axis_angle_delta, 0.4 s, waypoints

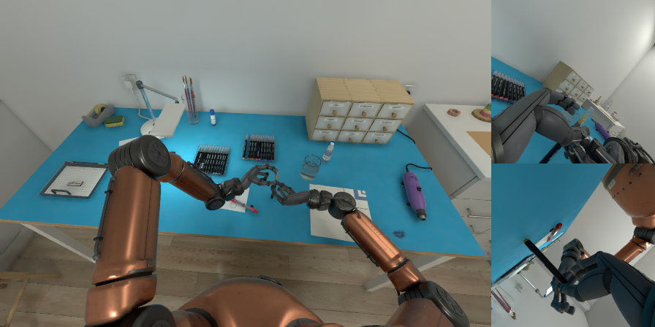R 484 -68 850, 75 66 0, -66 75 -1, 6, tips 12 28 105, 20 47 105, 5 47 105, -8 36 46. L 494 -57 886, -17 -98 8, -98 16 -9, 32, tips 12 -17 104, 20 -61 105, 5 -62 105, -8 -34 55. Camera 58 6 1459, 65 5 -76, 8 -100 0

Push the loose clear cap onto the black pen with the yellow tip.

right position: 0.0 0.0 0.0; rotation: -0.73 0.64 0.26 0.2; gripper: 0.0; thumb: 0.2 1.0 -0.3; index: -0.2 -0.5 -0.2; middle: 0.1 -0.5 -0.2; ring: 0.0 0.0 0.0
left position: -0.1 2.5 1.0; rotation: 0.63 -0.75 -0.18 10.3; gripper: 4.0; thumb: 0.0 0.4 0.0; index: 0.0 -0.4 0.0; middle: 0.0 -0.4 0.0; ring: 0.0 0.0 0.0
